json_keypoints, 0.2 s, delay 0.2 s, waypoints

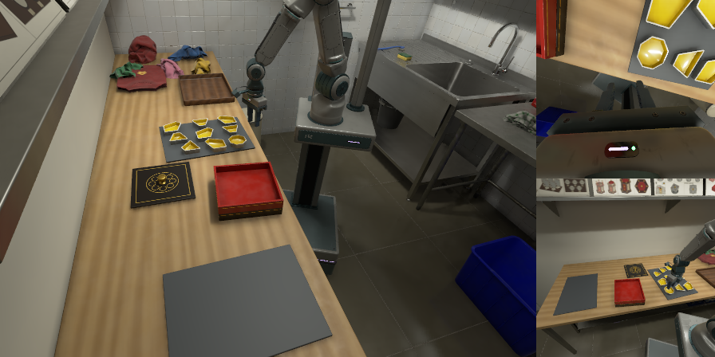R 194 -313 153, 0 0 -100, -69 -73 0, 38. Base. Camera 1330 -142 802, -76 -6 -64, -13 99 6
{"arm": {"points": [193.9, -312.3, 273.0, 214.1, -291.5, 153.0, 174.3, -333.6, 153.0]}, "base": [0.0, 0.0, 0.000]}

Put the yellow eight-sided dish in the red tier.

{"arm": {"points": [196.0, -310.5, 273.4, 216.1, -290.8, 153.2, 175.7, -332.2, 153.6]}, "base": [-54.9, 2.6, -0.098]}
